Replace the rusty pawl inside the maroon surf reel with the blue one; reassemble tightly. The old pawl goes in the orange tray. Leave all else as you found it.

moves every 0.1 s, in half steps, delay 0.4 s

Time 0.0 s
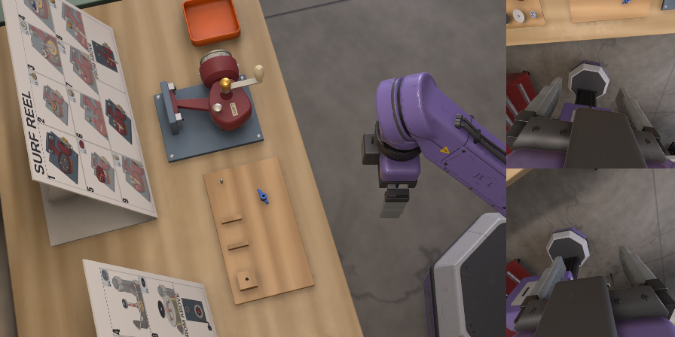C566 R559773465500600500500500600094e628762485 L540769365500600500501500600094e604758332

hold
B504500501
B515500504
B529500507
B542500511
B552501513
B559501515
B561501515
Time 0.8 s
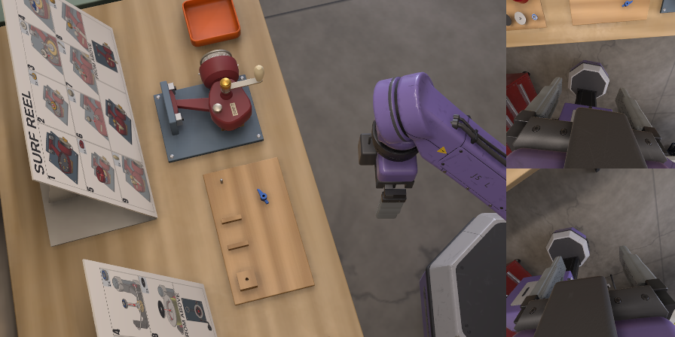C566 R556773464499600500500500600094e625762485 L537768364499600500500500600094e601757332

B559501514
B554501513
B545500510
B532500507
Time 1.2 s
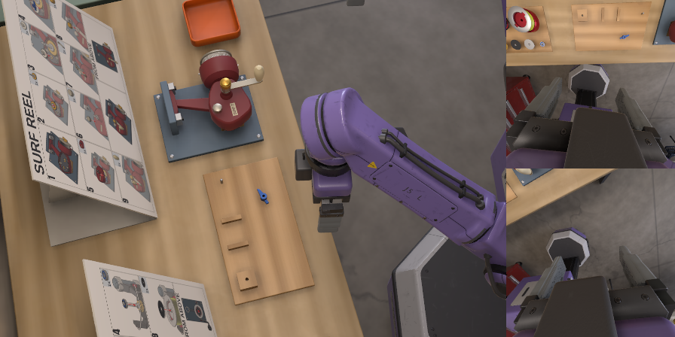C566 R525773459500600500495500600094e593762482 L511769358500600500495500600094e576758328

B518500505
hold
hold
hold
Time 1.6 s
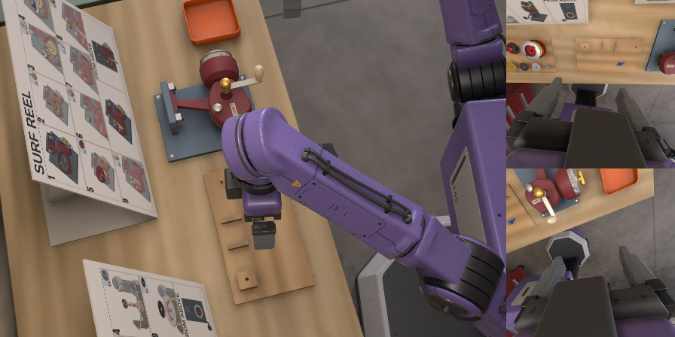C566 R502774454501600500492500600094e570762480 L491770353500600500492500600094e558758325

hold
hold
hold
hold
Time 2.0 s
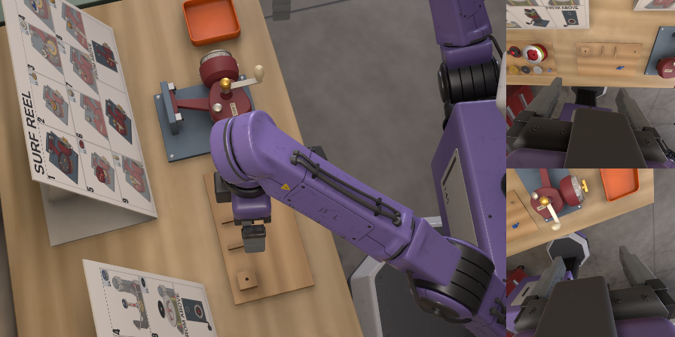C566 R501773454500600500492500600094e568762479 L491769352500600500492500600094e557758325

R489508489500494500460 L505506512503504508460
R474520476500484500460 L506514528507508516460
R455538455500472500460 L507526548512516529463e584448472
R440552438500462500476 L509534566517522543500e595448455
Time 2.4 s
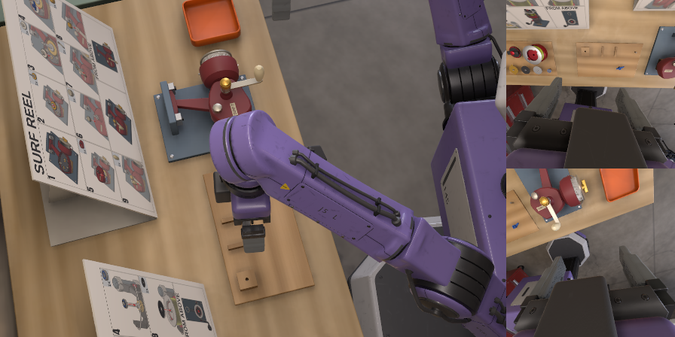C566 R501773454500600500492500600094e568762480 L491769352500600500492500600094e557758325

R427562425500454500500 L512540579520528553500e596454437
R420566419500452500500 L514540587520530557500e581468424
R420566419498450502500 L518540591520532559500e556482416
R424564423498454502500 L521538595522532559500e534492415
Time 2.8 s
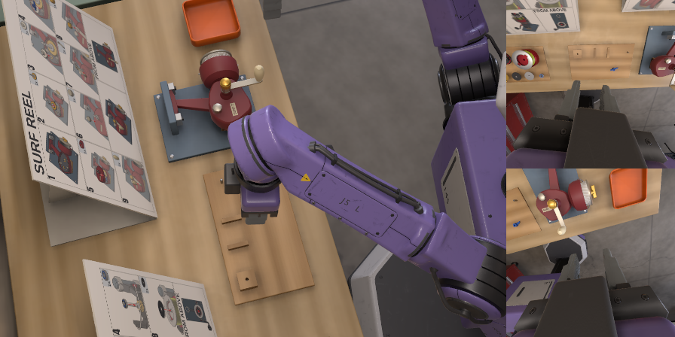C566 R495779447500600500477500597030e560765479 L492773359486599506500493600036e569750321

R440552438498462502500 L523536597522532559500e521500426
R457536455498472502500 L523536597522532559500e512502443
R476520476 L525534597522532557500e509504463
L527534594522532555500e505502480
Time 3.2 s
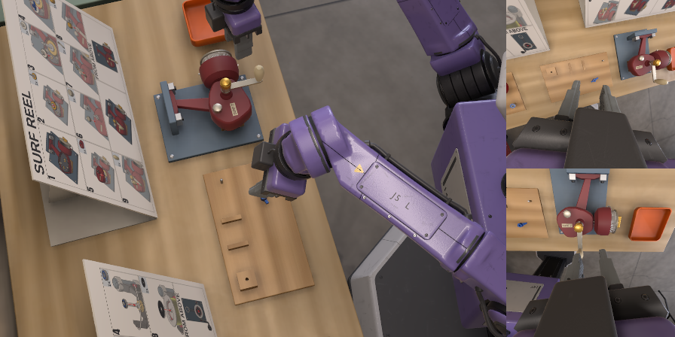C566 R481790433501600501450500587030e547769472 L494781375456587522521486597036e581746308

L526530584521528549500e502500496
L523526573519524543500e500498506
L522524563517522537500e499498516
L520524557514522533500e494500523
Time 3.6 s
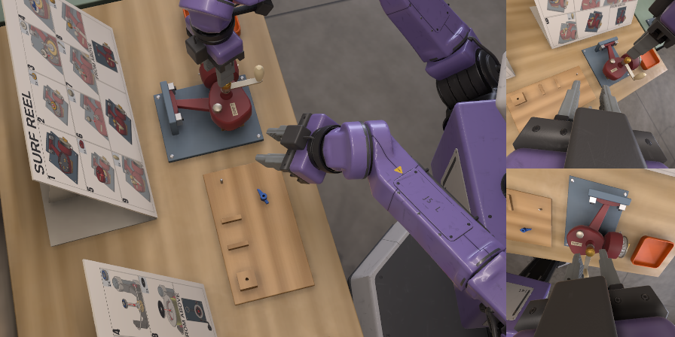C566 R475795427500600500440500580030e542771468 L497787391435564542544486589036e582746301

L518526555512520531500e465508512
L516524553512520529500e425524493
R500500498 L512520557512518531500e391542486
L499522566514518529500e376554503
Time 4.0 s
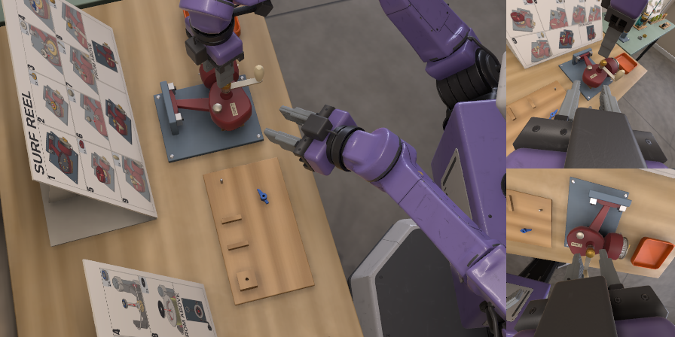C566 R475795427500600500440500580030e542772469 L501791403429542556558491581036e582746303

L487528571512514525500
L478528564509510517500
L477522546
L484512523
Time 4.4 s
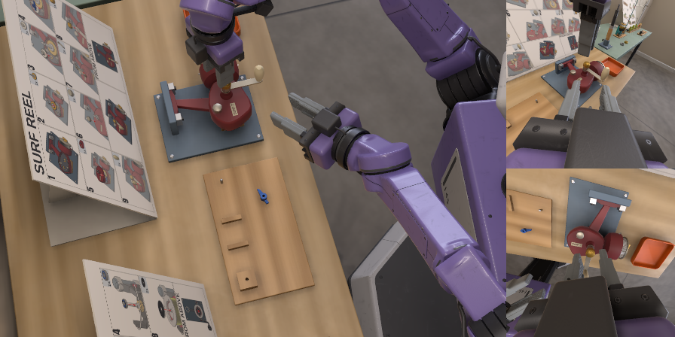C566 R475795427500600500440500580030e542772469 L502796413429525566568497573036e567751303

hold
hold
hold
R502502502500510500500 L495498512
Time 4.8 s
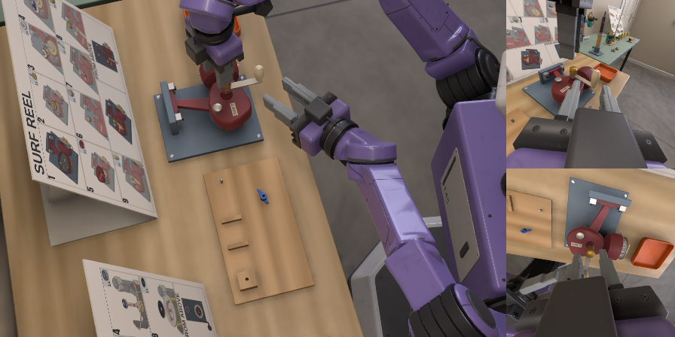C566 R475795427500600500440500580030e542771469 L499800422431517570571500570036e555758308

R504506502500524500500 L488498527
R508514503500544500500 L483498539
R511518507500560500500 L477498542
R510520505500564498500 L475502538
R508520503500558498500 L474504532e492508535
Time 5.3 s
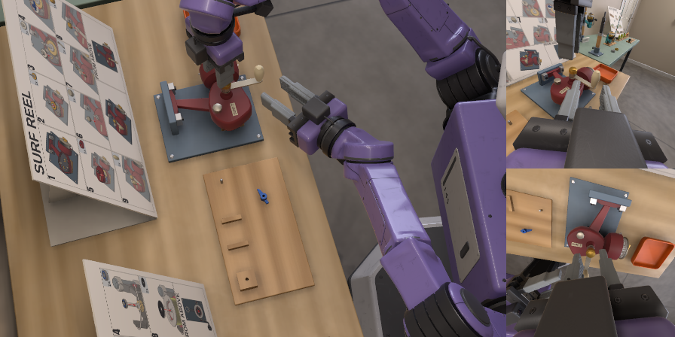C566 R476796427500600500442500582030e542772469 L498800423431517570571500570036e554758310

R506522502500538498500 L478506528
R504524502500520500500 L479504521
R502526502 L487504515
R502526500
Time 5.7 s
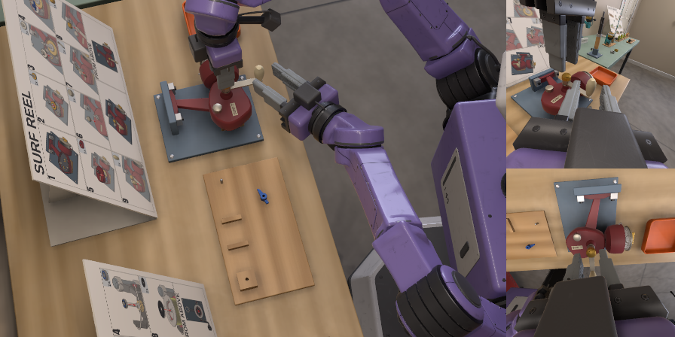C566 R477799428500600500473500596030e542775472 L494800431431517570571500570036e552760317

R502518500
R502508500500500500470 L500498498500500500464
hold
hold
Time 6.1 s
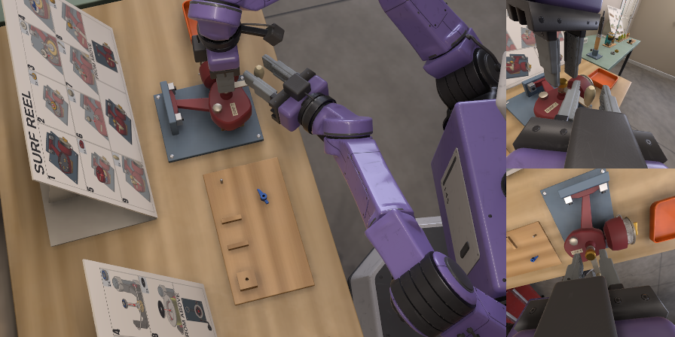C566 R478802428500600500486500599030e541777475 L491801434431517570571500570036e551761320

hold
hold
hold
R500500500500456500500
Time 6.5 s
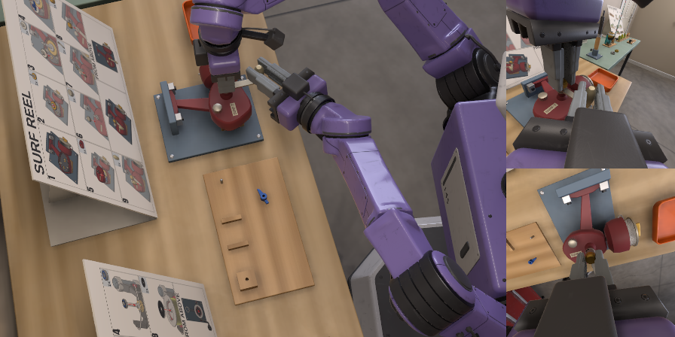C566 R478805428500600500486500599017e541778476 L491801434431517570571500570017e551761321

R500500500500412500500
R500500500500380500500
R500500500500372500500
R500500498500372500500
R500500498500372500500
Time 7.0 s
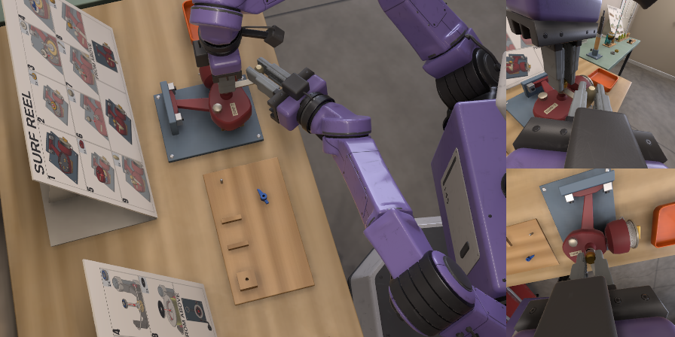C566 R478805428500600500465500594017e542777475 L491801434431517570571500570017e551761321

R500500498500372500500
R500500500500372500500
R500500500500372500500
R502500500500370500500
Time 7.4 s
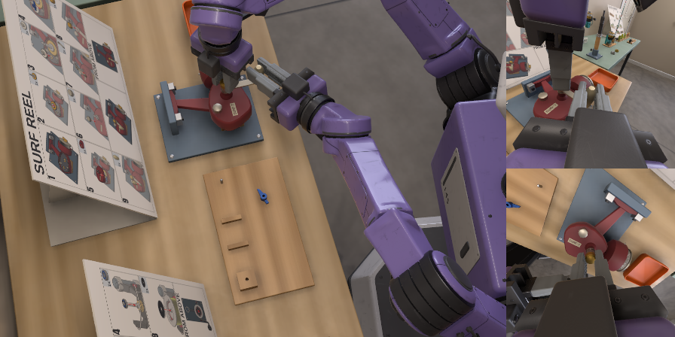C566 R478805428500600500409500541017e543775475 L491801434431517570571500570017e551761321

R502500498500370500500
R502500498500372500500
R502500500500372500500
R502500500500372498500
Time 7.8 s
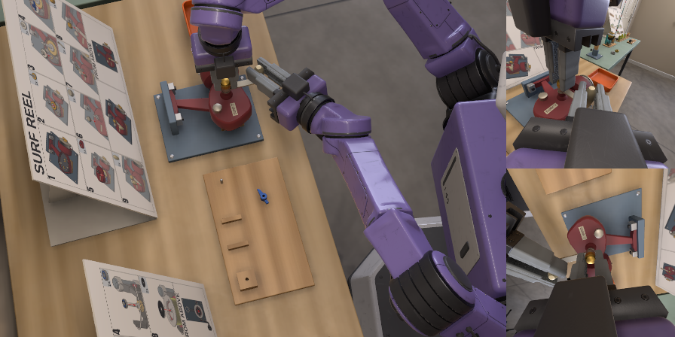C566 R478805428500600500407500464017e544774474 L491801434431517570571500570017e551761320

R502500500500372498500
R502500500500372500500
R502500500500372500500
R502500500500372500500
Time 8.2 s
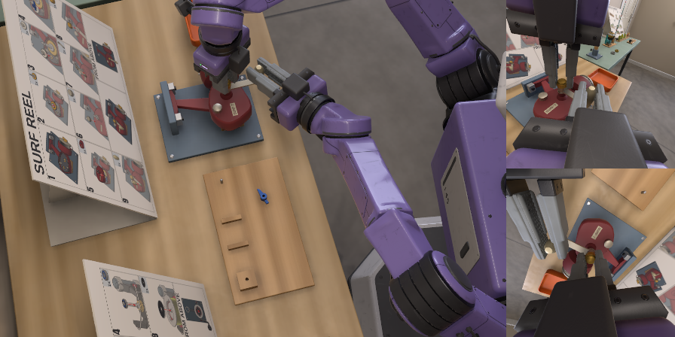C566 R478805428499600500460500408017e545773474 L491801434431517570571500570017e551761320

R502500500500372500500
R502500500500372500500
R502500502500370500500
R500500502502370500500
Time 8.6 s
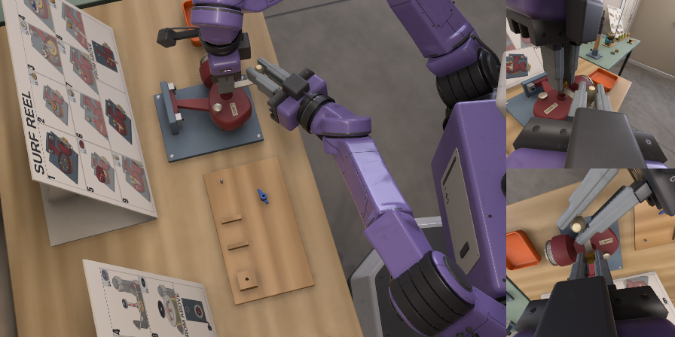C566 R478805428500600500537500407017e545772473 L491801434431517570571500570017e551761320

R500500502502372500500
R500500502502372500500
R500500500500372500500
R500500500500372500500
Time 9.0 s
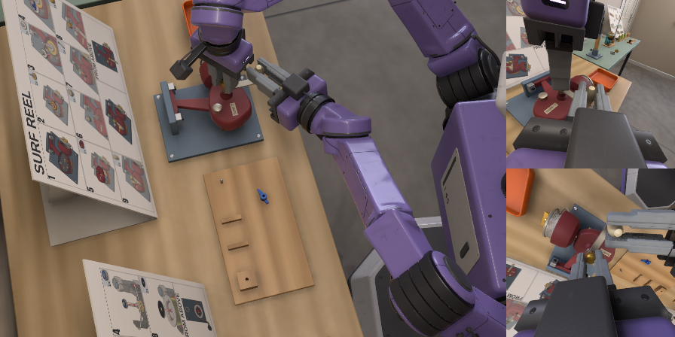C566 R478805428500600499592500461017e546771473 L491801434431517570571500570017e551761320

R500500500500372500500
R500500500500378500500
R500500500500414500500
hold
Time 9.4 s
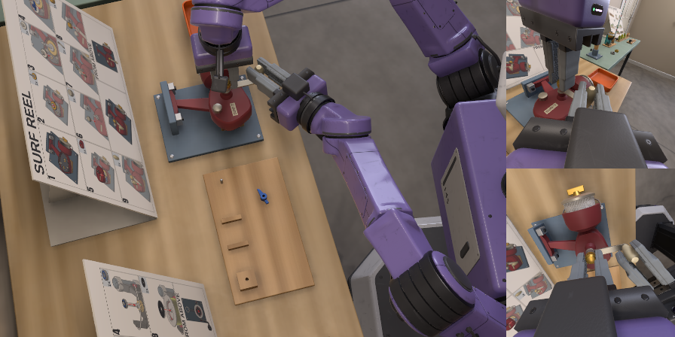C566 R478805428500600500593500538017e546770473 L491801434431517570571500570017e551761320

hold
hold
hold
R500500500500500500515
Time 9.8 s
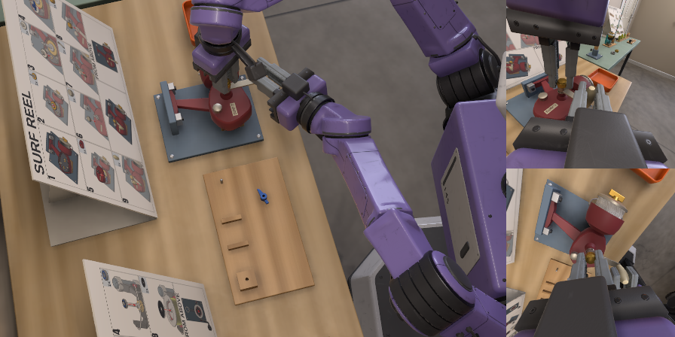C566 R478805428500600500558500582017e547769472 L490801434431517570571500570017e551761321

R500500500500500500509
hold
hold
R500500500500524500500
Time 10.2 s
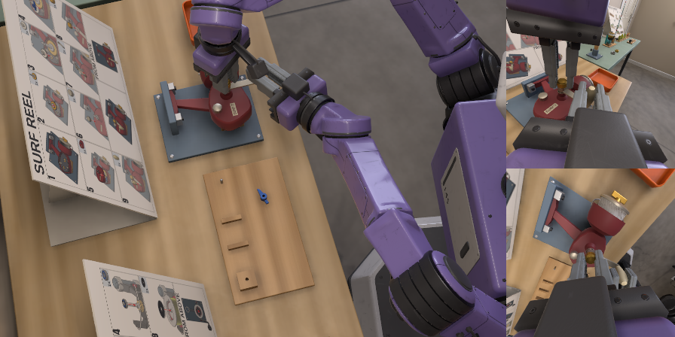C566 R478805428500600500557500582032e547769472 L491801434431517570571500570017e551761321

R500500500500568500500
R502500500500608500500
R502498500500628500500
R502498500500632500500
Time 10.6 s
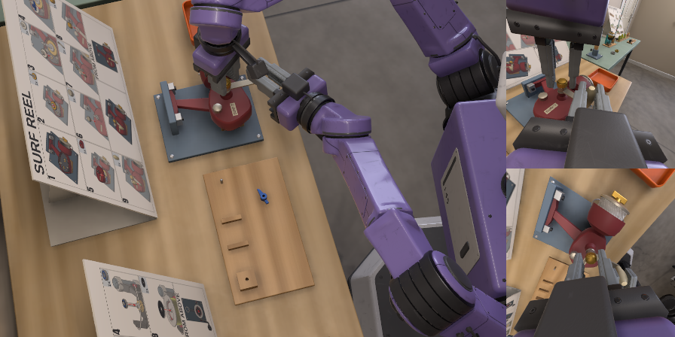C566 R478805428500600500558500582026e547769472 L491801434431517570571500570017e551761320

R500500500500634500500
R500500500500634500500
R500500500500634500500
R500500500500634500500
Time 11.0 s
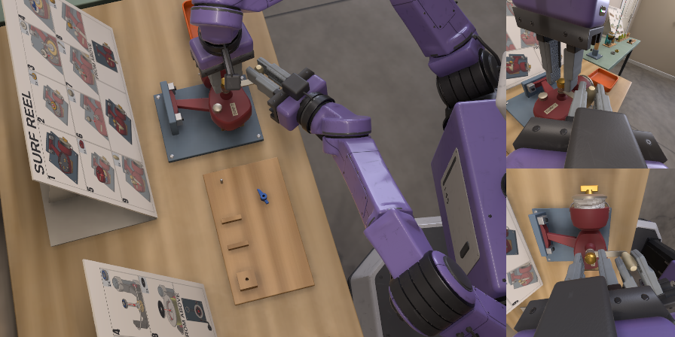C566 R478804428500600500598500522026e546770473 L491801434431517570571500570017e551761320

R500500498500634500500
R500500498500634500500e494510504
R500498498500634500500
R500500500500634500500
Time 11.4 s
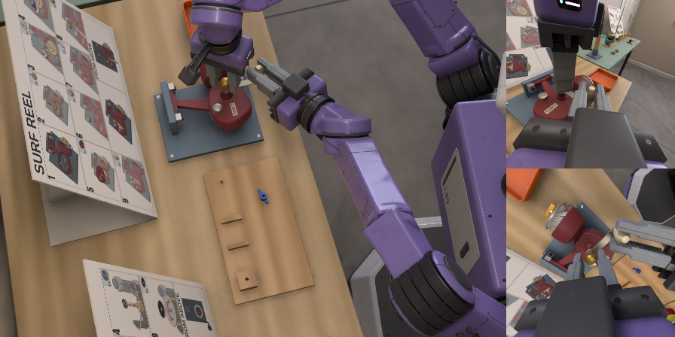C566 R478805428500600500582500443026e546770473 L491801434431517570571500570017e551761320

R500500500500634500500
R500500500500634500500
R500500500500634500500
R502500500500634500500
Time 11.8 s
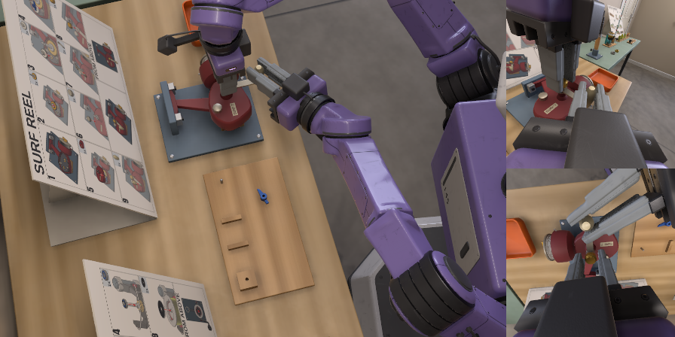C566 R478804428500600500514500401026e545772474 L491801434431517570571500570017e551761320

R502500500500634500500
R500500500500634498500
R500500500500634498500
R500500500500634500500
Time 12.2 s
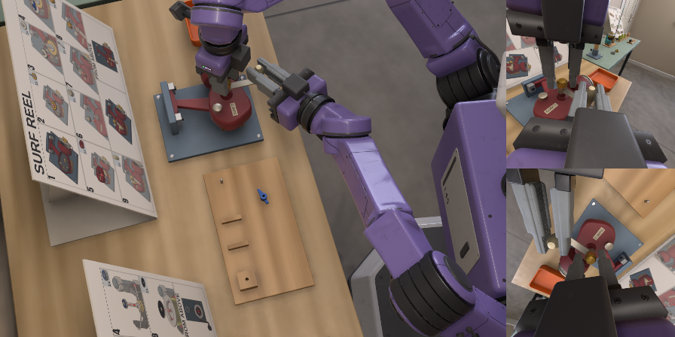C566 R478805428500600500437500422026e545773474 L491801434431517570571500570017e551761320

R500500500500634500500
R502500500500634500500
R500500500500634500500
R500500500500634500500
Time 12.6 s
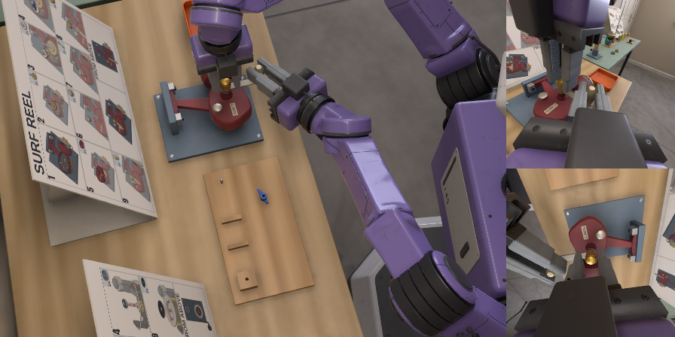C566 R478805428500600500400500494026e544774474 L491801434431517570571500570017e551761320

R500498500500634500500
R500500500500610500500
R500500500500566500500
hold
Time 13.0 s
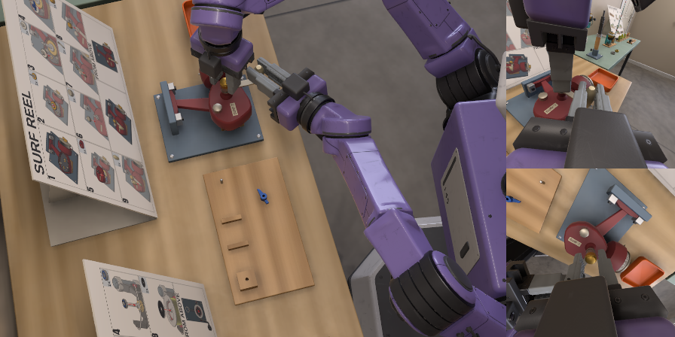C566 R478805428500600500421500561026e543775475 L491801434431517570571500570017e551761320

hold
hold
R502498498500500500474
hold
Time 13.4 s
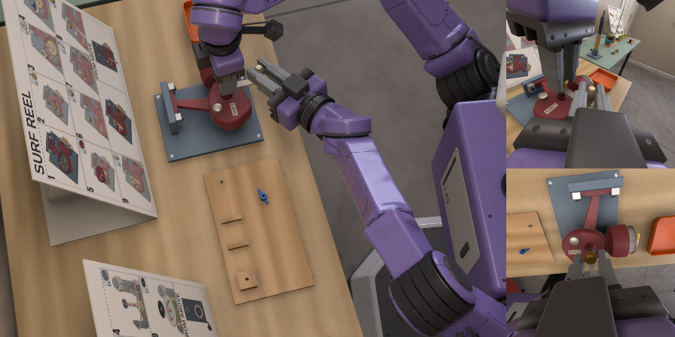C566 R478805428500600501469499595026e542776475 L491801434431517570571500570017e551761320

hold
R500500500
R500500500500492500500
R500498500500454500500
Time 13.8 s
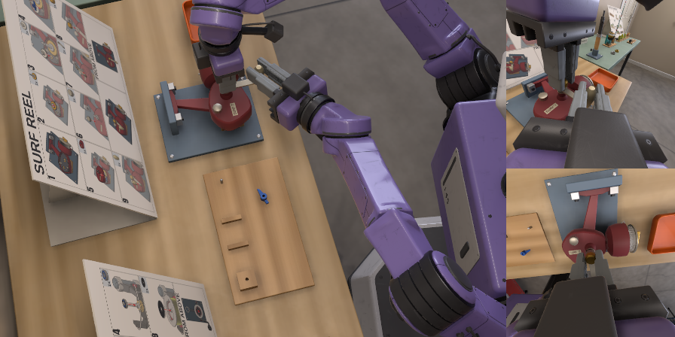C566 R478805428500600501470499595017e542776475 L491801434431517570571500570017e551761320

R500498500500410500500
R500498500500378500500
R500498500500368500500
R502500500500366500500
R502498500500364500500
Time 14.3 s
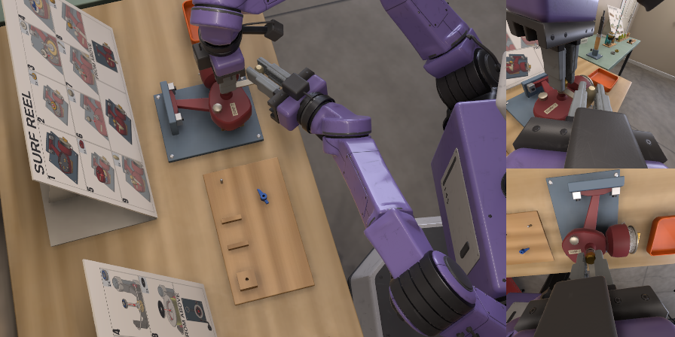C566 R478805428500600500455500590017e543776475 L491801434431517570571500570017e551761320

R502498500500364500500
R502498500502364500500
R502498498502366500500
R502498498502364500500
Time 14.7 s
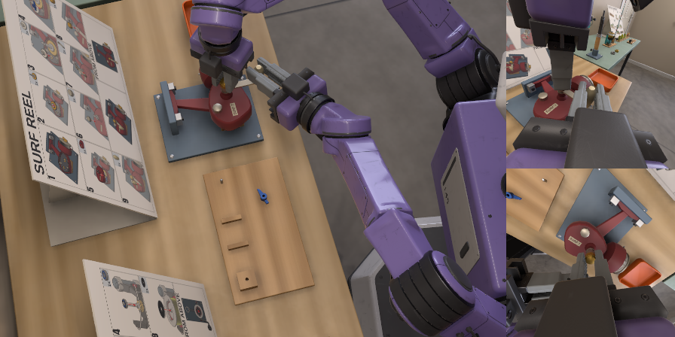C566 R478805428499600500405499530017e544774475 L491801434431517570571500570017e551761320

R502498500502364500500
R502498500500364498500
R502498500500366498500
R500498500500366500500
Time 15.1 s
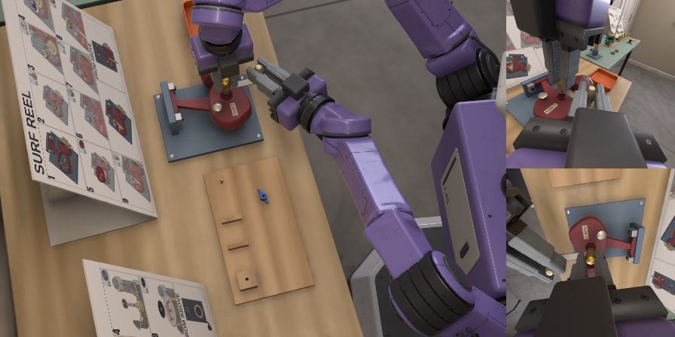C566 R478805428499600500414499450017e545773474 L491801434431517570571500570017e551761320

R500498500500364500500
R500498500500364500500
R502500500500364500500
R502500500500364502500
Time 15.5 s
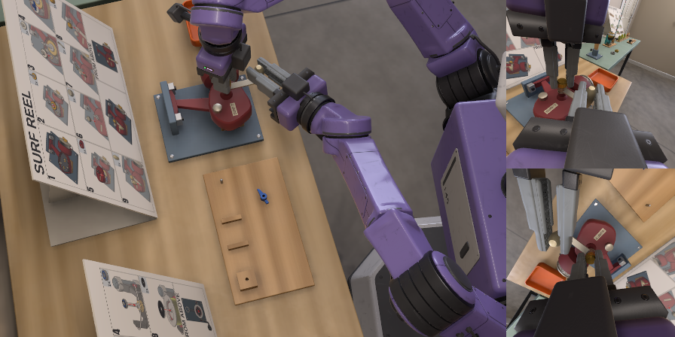C566 R478805428500600500479500402017e545772473 L491801434431517570571500570017e551761320

R502498500500364502500
R500498500500366500500
R500498500500366500500
R500498500500364500500
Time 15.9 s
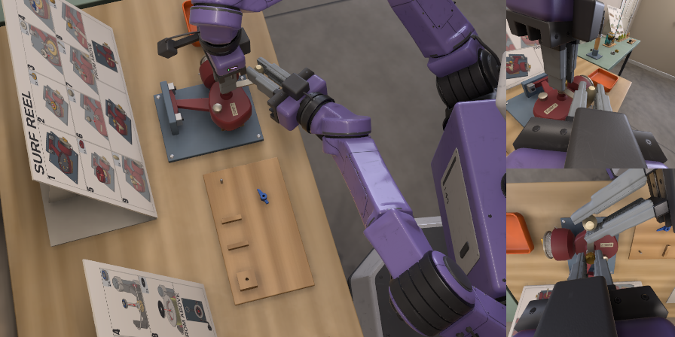C566 R478805428500600500558500419017e546771473 L491801434431517570571500570017e551761320

R500500500500364500500
R502500500502364500500
R500498500502366500500
R500498500500372500500
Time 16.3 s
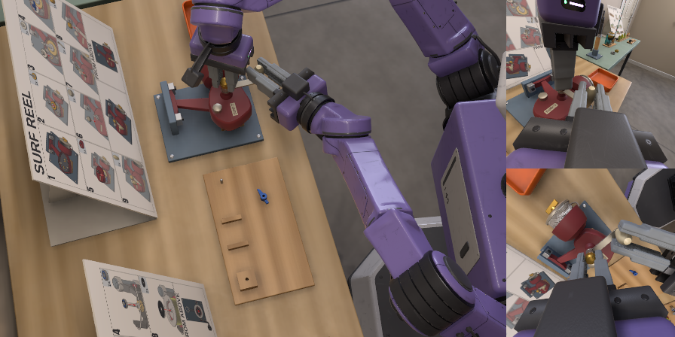C566 R478804428500600499599500488017e546770473 L490801434431517570571500570017e551761320

R500498500500410500500
hold
hold
hold
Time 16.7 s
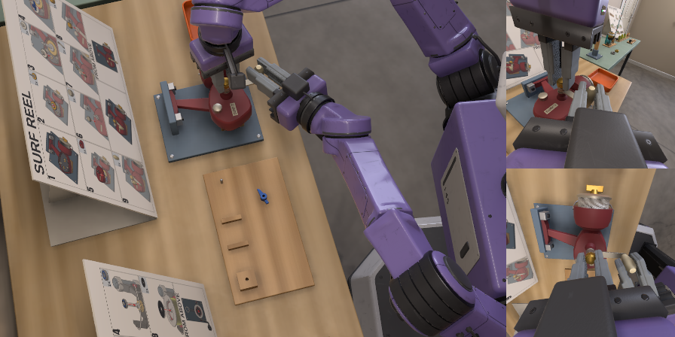C566 R478804428500600500576500565017e547769472 L491801434431517570571500570017e551761320

hold
R500500500500500500515
R500500500500500500509
hold
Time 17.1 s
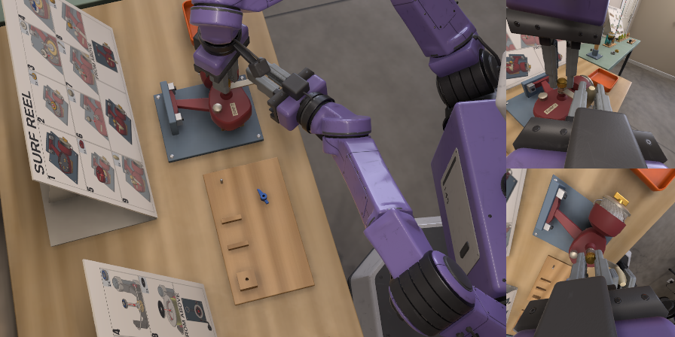C566 R478804428500600500554500584017e547769472 L491801434431517570571500570017e551761320

hold
R502500500500524500500
R502500500500568500500
R500498500500608500500
